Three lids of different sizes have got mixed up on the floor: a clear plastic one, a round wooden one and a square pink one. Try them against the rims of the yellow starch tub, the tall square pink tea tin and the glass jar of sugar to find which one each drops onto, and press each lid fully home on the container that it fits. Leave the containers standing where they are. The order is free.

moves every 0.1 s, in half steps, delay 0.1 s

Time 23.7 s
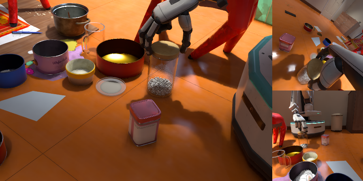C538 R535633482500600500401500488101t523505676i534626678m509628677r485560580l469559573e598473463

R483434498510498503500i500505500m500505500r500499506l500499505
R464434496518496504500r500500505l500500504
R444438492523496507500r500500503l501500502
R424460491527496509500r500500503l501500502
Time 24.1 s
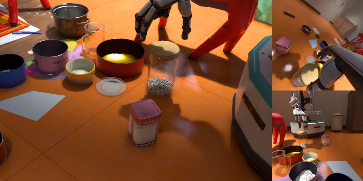C538 R531619482497600508401498486123t522494676i534639678m509639677r486558589l469557581e602464455

R410482493529494510500r500500503l501500502
R412506492529494510500r500500502l501500502
R425518494527494509500r500499502
R436530495526494511500l501499501
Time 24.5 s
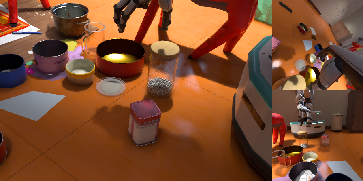C538 R512614481491596527402495482123t522495676i534638678m509639677r486558593l469556583e596464447

R442546496528494512500
R449564495530496513500
R460580496531496513500
R472598497532494512500
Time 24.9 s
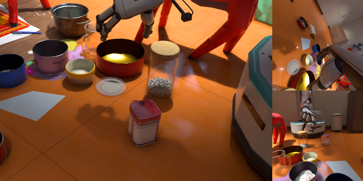C538 R499624481483588544403493477123t522495676i534638678m509639677r486557594l470555584e584475445

R484606496532494512500
R489610495531494513500
R491606496530494513500
R491600496526494511500
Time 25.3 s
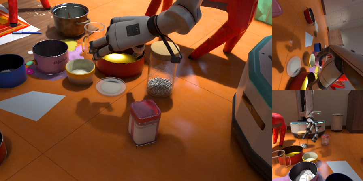C538 R493645481475575562404491472123t522495676i534638678m509639677r486557594l470555584e571498444

R495578497521496508500
R497556496515496505500
R498530499509496504500
hold
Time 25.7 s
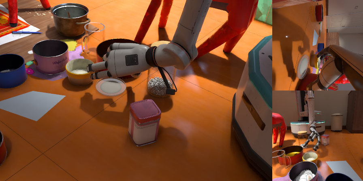C538 R491661481470563571406491468123t522495676i534638678m509639677r486557594l470555584e565519441

R500500500502500501500
hold
hold
hold
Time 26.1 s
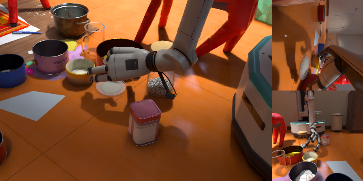C538 R491663481469561573406491467123t522495676i534638678m509639677r486557594l470555584e565522441

hold
R500514500
R500532500
R500540500
R500538500
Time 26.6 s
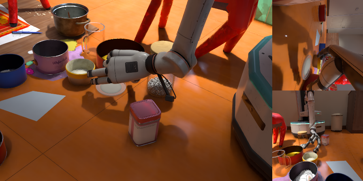C538 R491667481469562573406491468123t522495676i534638678m509639677r486557594l470555584e565525441

R500532500
R500524500
R500512500
hold
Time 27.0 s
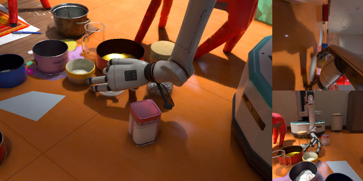C538 R491674481469561573406491468123t519494676i534638678m509639677r486557594l470555584e565532441

hold
Rt504504500i500496500m500496500
Rt503510500i500491500m500491500
Rt503514501i500487501m500487501
Rt503507502i501496501m500498501r500500499
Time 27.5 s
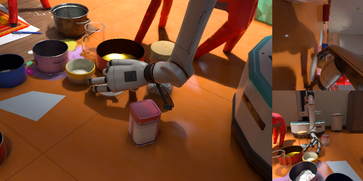C538 R491674481469561573406492468118t518495676i533636678m509634677r486557594l470555584e565533441

Rt504510501i501494500m500497500r500500496l500501497
Rl501500496
Ri501494500r500500496l501501496
Ri501493501m500498500r500500496l501501496
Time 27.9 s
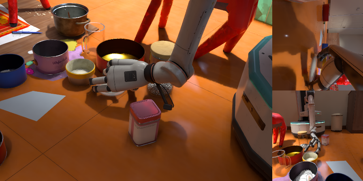C538 R491674481469561573406491468105t518503676i533632677m509628678r486557591l470556582e565533441

hold
Rt504508501m500498500r500501496l500501497
Rr500501496l500501497
hold
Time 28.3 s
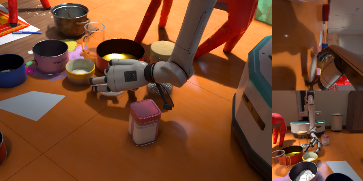C538 R491674481469561573406491467103t518504676i533631678m509626678r486557586l470557577e565533441

R503500499r500501497l500501498
R503498499
R502498501r499502498
R502496501
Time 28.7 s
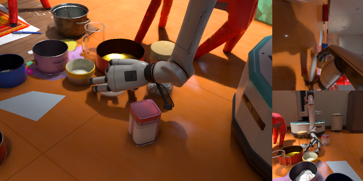C538 R491674481469561573406491467102t518505676i534631678m509625678r486558582l469559574e565533441

R503494499
R503490499
R500486500
R497482501t500507500i499493500
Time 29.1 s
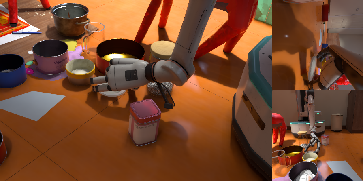C538 R492673481469561573406491467102t521505677i534631678m509625678r485559582l469559574e565531441

R499470502
R501458498
R496448491494502499500
R491448482487504496500
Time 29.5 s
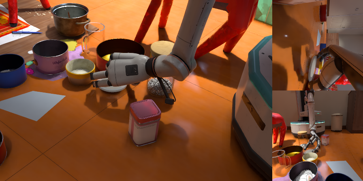C538 R491667481469561572406491467102t520504676i534631677m509625678r485559582l469559574e565526441

R485460468475506492500
R480476454462508486500
R476486445456508485500
R473488442452510485500
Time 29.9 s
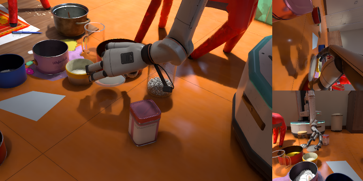C538 R489660474476575561404491473102t520504676i534631677m509625678r485559582l469559574e565512439

R475490443450510484500
R474488445451510487500
R479492449456512489500
R481494457461512494500
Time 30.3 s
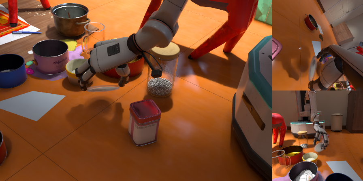C538 R484659460489594533402494483102t520504676i534631677m509625678r485559582l469559574e566506437

R484496461462512496500
R485498463463512497500
R487498464465512498500t500507500i500493501
R487498464465512498500
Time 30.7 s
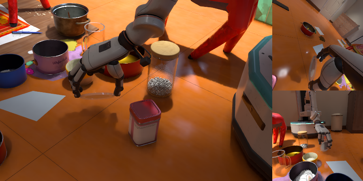C538 R480659449495600507400496494102t520504676i534631677m509625678r485559582l469559574e566506438

R485500463463512497500
R484502461462514496500
R484502456459516497500
R482502451454516497500
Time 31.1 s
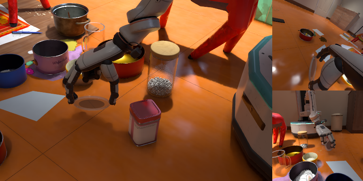C538 R477659440497598481400498504102t519505676i534631678m509625678r485559582l469559574e566510440

R482504446452516498500
R483504445451516500500
R481506444451516504500
R483508445451514509500
